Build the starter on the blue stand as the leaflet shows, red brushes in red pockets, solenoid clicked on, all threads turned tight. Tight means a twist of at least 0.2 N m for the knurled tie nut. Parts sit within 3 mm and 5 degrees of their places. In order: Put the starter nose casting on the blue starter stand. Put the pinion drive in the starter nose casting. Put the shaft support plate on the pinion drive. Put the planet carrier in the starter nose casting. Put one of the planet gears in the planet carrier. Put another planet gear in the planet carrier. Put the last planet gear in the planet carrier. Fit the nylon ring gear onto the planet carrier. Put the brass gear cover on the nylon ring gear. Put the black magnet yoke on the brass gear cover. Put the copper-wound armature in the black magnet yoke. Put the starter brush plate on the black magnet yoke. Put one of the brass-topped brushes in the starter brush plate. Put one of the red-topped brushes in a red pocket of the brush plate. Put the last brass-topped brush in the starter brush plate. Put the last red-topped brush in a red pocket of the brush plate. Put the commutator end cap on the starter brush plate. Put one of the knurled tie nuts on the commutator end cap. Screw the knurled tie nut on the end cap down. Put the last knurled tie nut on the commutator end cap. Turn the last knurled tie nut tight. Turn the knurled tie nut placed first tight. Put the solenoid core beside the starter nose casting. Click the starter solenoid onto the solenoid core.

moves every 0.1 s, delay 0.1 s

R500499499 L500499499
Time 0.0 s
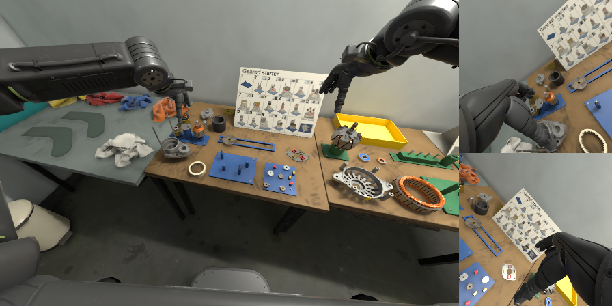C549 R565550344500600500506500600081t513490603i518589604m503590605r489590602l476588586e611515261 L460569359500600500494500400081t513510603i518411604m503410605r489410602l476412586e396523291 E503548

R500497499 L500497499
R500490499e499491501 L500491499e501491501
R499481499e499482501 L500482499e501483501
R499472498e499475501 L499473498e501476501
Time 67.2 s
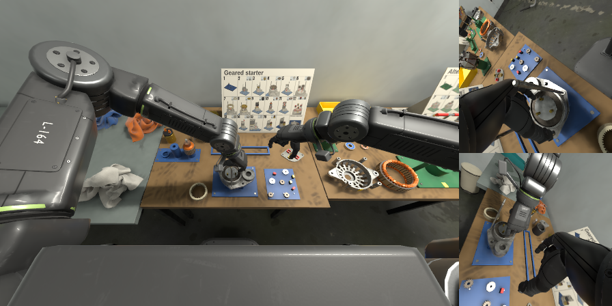C556 R539599319500600500419500559041t513503604i513576605m505536562r492534555l483533550e619548265 L499625317461591512408460501042t512498605i513423605m505463562r492466556l482467549e432535312 E500556

L500499499
hold
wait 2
R499507495500499500500t500503500i500496500 L499498499t501499500i500501500
R499517490500497500500t500509500i500491500 L499495499t501498500i500504500l500500499
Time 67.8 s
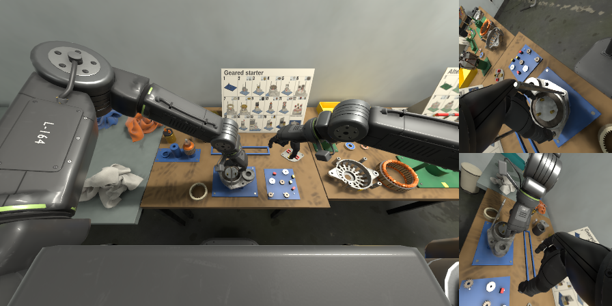C556 R539599319500600500419500559041t513503604i513576605m505536562r492534555l483533550e619548265 L499624317461591512408460501042t512498605i513423605m505463562r492466556l482467550e432535312 E500556

R499530483500495500500t500512500i500488500 L499488499t500500499i500501500
R499540479501493500500t500511500i500488500 L499478499t500498500i500504500
R499548475501492499500t500509500i500495500 L496465497t500501500i500499500l501500500
R499552473501492499500t500501500i500496500 L491456493500499500500e484472490
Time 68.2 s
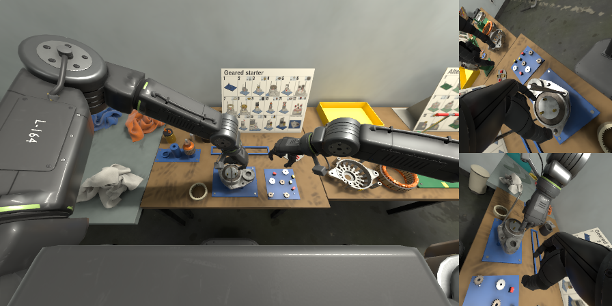C556 R539611314500600500415500553023t513514605i513563605m505536562r492534555l483533550e620551263 L499619317461591512408461501039t513497605i513427605m505463562r492466556l482467550e431533311 E500556

R499553472501492499500t500502500 L483454487500494496500t500501500e472470485
R498553472501492500500i500497500 L476459482500488492500
R498551474501492500500t501507499i501492499m500500499r500500499l500500499 L468465479500484490500i500499500
R498547477500493500500t500501500i500499500m501500500r500499500l499500500 L464471478500483489500
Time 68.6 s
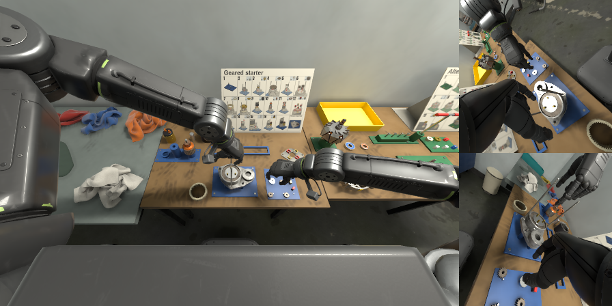C556 R538630305501600501411500545019t513517605i513560605m505536562r492534555l483533550e620557262 L493604313466593510406466493041t513497605i513425605m505463562r492466556l483467550e421523306 E500556

R499537485500495500500t500501500m500500501 L461472481499483488500
R499526491m500500501r500500501l500500501 L460473485499482488500
R500515496 L459472494499482488500
R500508498 L459472502500482489500
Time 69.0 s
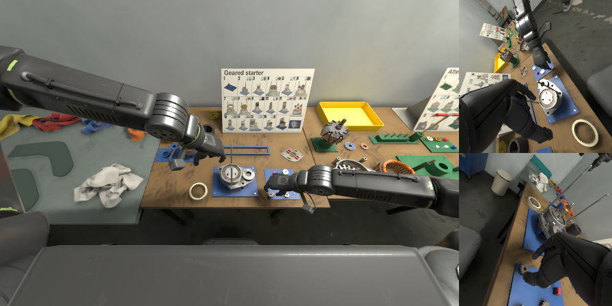C556 R539643300500600501408500539016t513519604i513559605m505536563r492534556l482533550e619563263 L480594307479598504406480473041t513497605i513424605m505463562r492466556l483467550e400521295 E500556

L461473512500482489500e454511452
L463476521500483489500e462513456
L465487527500484489500e471518464
L467500529500485490500e478521473
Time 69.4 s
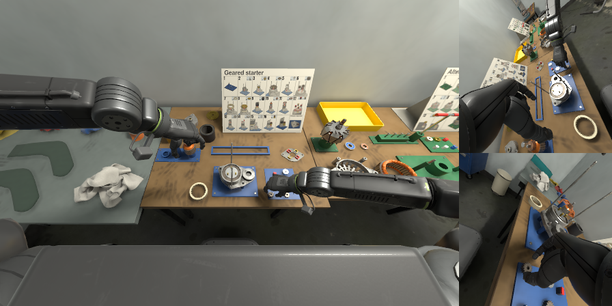C556 R539644300500600501408500540016t513519604i513559605m505536563r492534556l482533550e619564263 L467585313493600501412494453041t513497605i513424605m505463562r492466556l483467550e383524278 E500556

L474520523500490494500e486522486
L483535515500495497500e494519498
L492537507e498517504
L497529502e500516505
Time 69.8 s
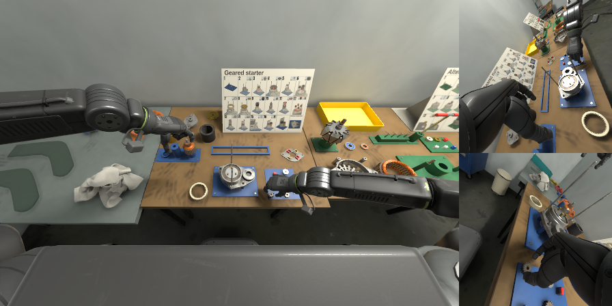C556 R539644300501600501408500540016t513519604i513559605m505536563r492534556l482533550e619564263 L459593321500600500417500444041t513497605i513424605m505463562r492466556l483467550e377532271 E500556

L499517499e500512503
L500508499
L500503499
L500501499
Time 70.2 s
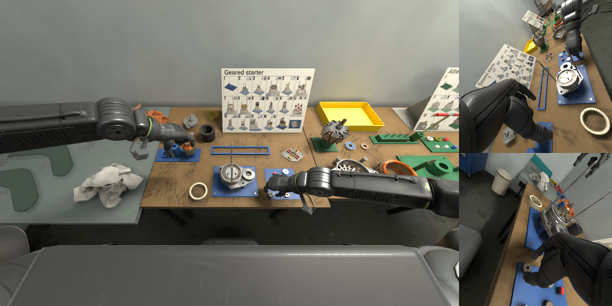C556 R539644300501600501408500540016t513519604i513559605m505536563r492534556l482533550e619564263 L459599321500600500417500444041t513497605i513424605m505463562r492466556l483467550e376536272 E500556

hold
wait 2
R499505500e498500505
R499510500
R500512500
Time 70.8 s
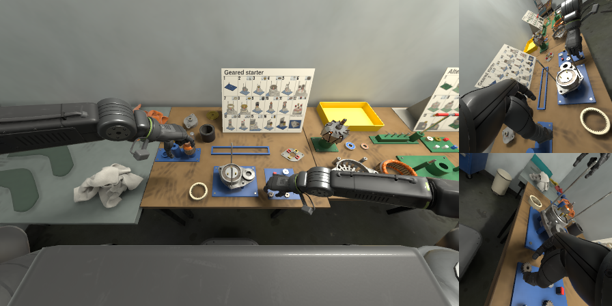C556 R539644300500600502408500540016t513519604i513559605m505536563r492534556l482533550e619564263 L459599321500600500417500444041t513497605i513424605m505463562r492466556l483467550e376536273 E500556

R500511500
R500507499
hold
hold
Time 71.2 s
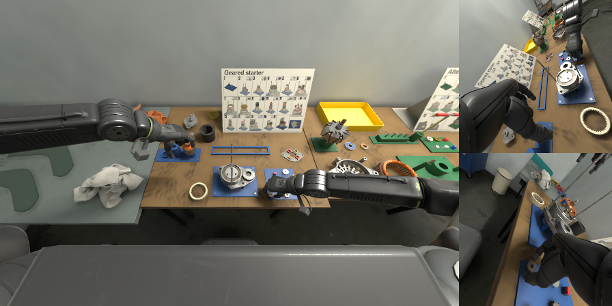C556 R539648300500600501408500539016t513519604i513559605m505536563r492534556l482533550e617566265 L459599321500600500417500444041t513497605i513424605m505463562r492466556l483467550e377536273 E500556

hold
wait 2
R501500500
hold
hold
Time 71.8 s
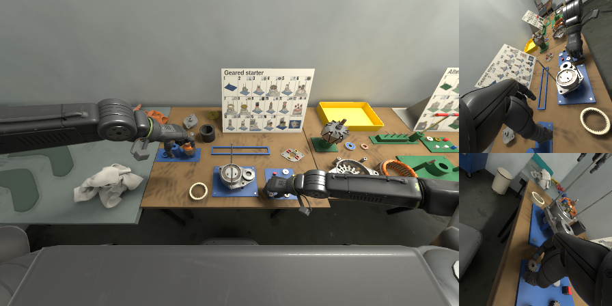C556 R539649300501600502408500540016t513519604i513559605m505536563r492534556l482533550e617566265 L459599321500600500417500444041t513497605i513424605m505463562r492466556l483467550e377536273 E500556

hold
Rt500503500i500497500
Rt500505500i500495500
hold
Rt500505500i500495500
Rt500504500i500495500
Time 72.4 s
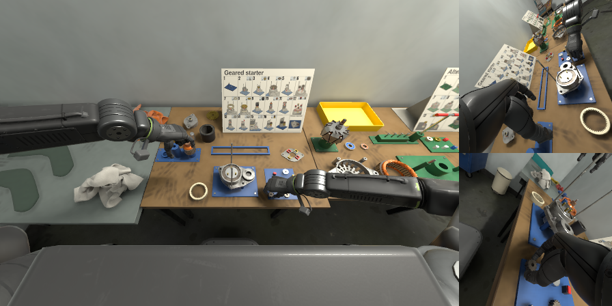C556 R539649300501600501408500540011t513522604i513556605m505536563r492534556l482533550e617566265 L459599321500600500417500444041t513497605i513424605m505463562r492466556l483467550e377536273 E500556

Rt500501500i500498500
Rt500506498i501494498m500500499r500500499l500500499
R500498499t501511497i502489496m500500497r500500497l500500498
R499489499t501514496i502487496l501500498
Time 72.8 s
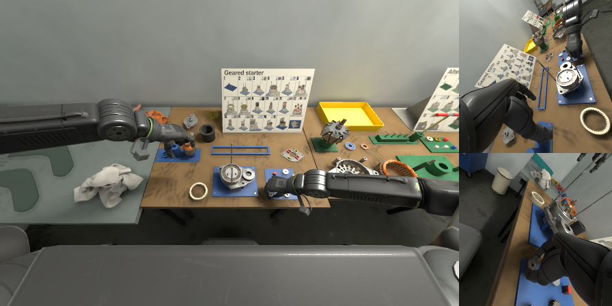C556 R539649300501600501408500540009t513523605i513553605m505536562r492534555l482533550e618566265 L459599321500600500417500444041t513497605i513424605m505463562r492466556l483467550e377536273 E500556

R497478499i501488496m500500497l501500498
R489465502501499499500t501514496i501487496m500500497r500500498l501500498
R478457505r500500498
R468452509500497500500m500500497r500500498l500500498
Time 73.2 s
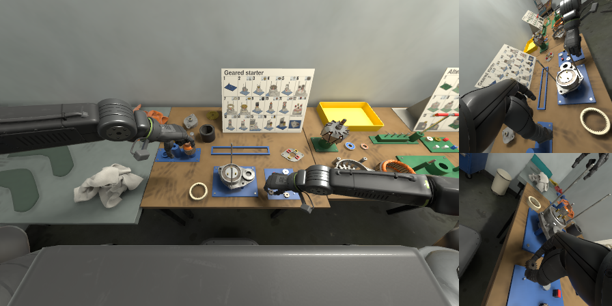C556 R537640301501600502408500539008t513524604i513553605m505537558r492534552l483533547e618563264 L459599321500600500417500444041t513497605i513424605m505463562r492466556l483467550e376536273 E500556

R462451511500497500500r499500498l500500498
R460451512500496500500e482490536
R458452511500496500500m500500498r500500498l500500498e478487540
R456455512e472487543
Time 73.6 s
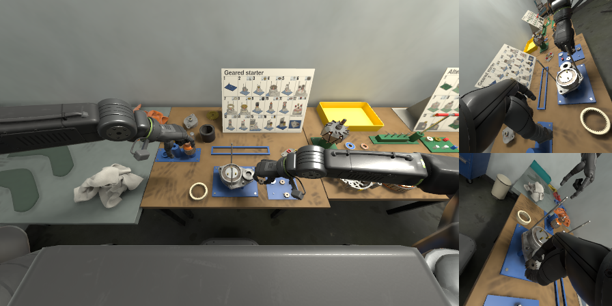C556 R524623305501600502407501536008t512524604i513553605m505537556r492534550l482533545e615560273 L459599321500600500417500444041t513497605i513424605m505463562r492466556l483467550e377536273 E500556

R452461513500497501500e465488545
R448474515m500501498r500501498l500501499
R446490516
R454514514
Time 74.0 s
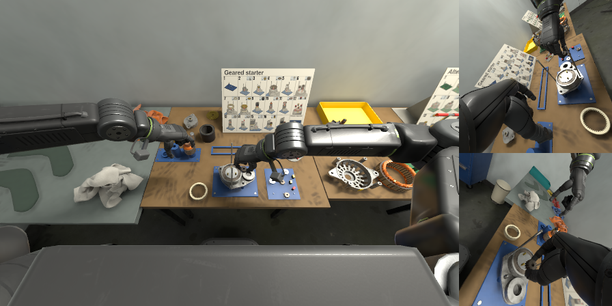C556 R507611311501600502405501533008t512524604i513553605m506537554r492534548l482533544e603556289 L459599321500600500417500444041t513497605i513424605m505463562r492466556l483467550e377536273 E500556

R468532509
R483536504
R494529500r499501499l500501499
R500518499
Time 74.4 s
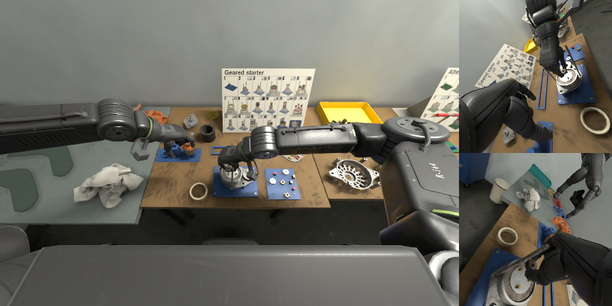C556 R496620314501600501405501532008t512524604i513553605m506538553r492534548l482534543e591563298 L459599321500600500417500444041t513497605i513424605m505463562r492466556l483467550e377536272 E500556

R501510499
R501505499
hold
hold
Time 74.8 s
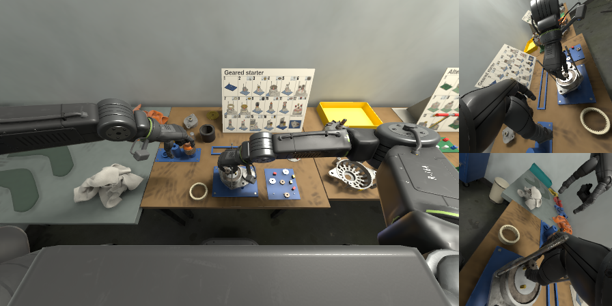C556 R495624314501600502405500532008t512524604i513553605m506538553r491535547l482535543e590566297 L459599321500600500417500444041t513497605i513424605m505463562r492466556l483467550e377536272 E500556

hold
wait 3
R501500500499500500500
R501501500498500500500
R501503499
